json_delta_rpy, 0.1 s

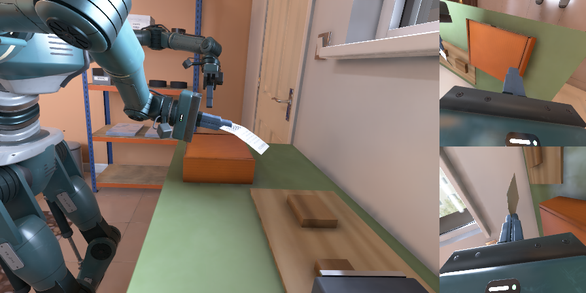R 527 -129 163, 98 -4 -18, -17 9 -98, 0. L 493 158 170, 1 -46 -89, -1 89 -46, 0. Base. Camera 464 -734 299, 8 95 -30, 100 -6 7

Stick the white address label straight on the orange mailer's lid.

{"right": {"position": {"x": -8.9, "y": 26.9, "z": -1.5}, "rotation": {"roll": -0.1, "pitch": 0.2, "yaw": 4.8}}}
